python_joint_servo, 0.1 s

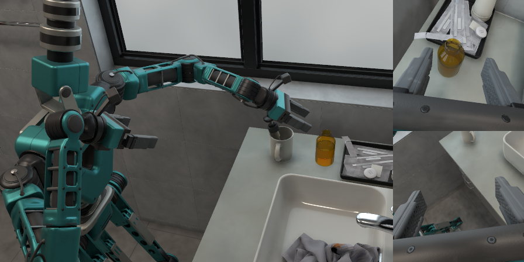R joints 87 42 -30 130 -75 87 33, 308 -63 414, 30 74 -60, 89 -44 -9, 94. L joints 68 57 -64 94 -144 62 55, 639 365 182, 80 19 -57, 23 -97 0, 67. Torso joints 156. Camera 803 -792 1063, -33 72 -61, 93 34 -11
right.servo_j([1.527, 0.726, -0.527, 2.261, -1.302, 1.513, 0.573])
right.gripper.move(0.094)
left.servo_j([1.180, 0.998, -1.110, 1.648, -2.522, 1.076, 0.967])
left.gripper.move(0.067)
torso.move(0.156)

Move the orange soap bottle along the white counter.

left.servo_j([1.176, 0.989, -1.112, 1.620, -2.524, 1.057, 0.958])
left.gripper.move(0.060)
